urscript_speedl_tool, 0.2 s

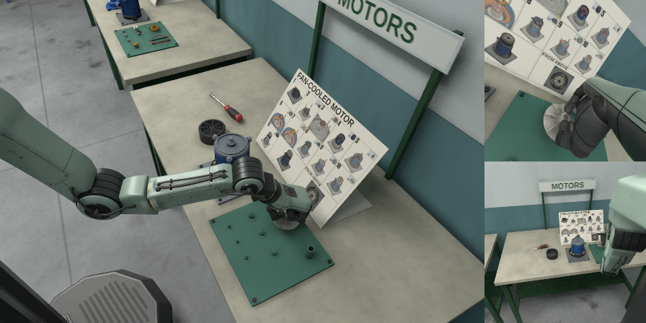R 127 799 545, 0 100 0, 98 0 21, 5, tips 22 38 128, 24 73 131, 8 53 78, -13 50 70. Base. Camera 835, 0 72 69, 100 0 0

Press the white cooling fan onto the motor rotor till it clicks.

speedl(in_tool([-0.001, 0.000, -0.128, 0.00, 0.00, 0.00]), a=5)
rq_move(255)
set_thumb([0.000, 0.000, 0.000])
set_index([0.000, 0.000, 0.000])
set_middle([0.000, 0.000, 0.000])
set_ring([0.000, 0.000, 0.000])
set_base([0.000, 0.000, 0.00])
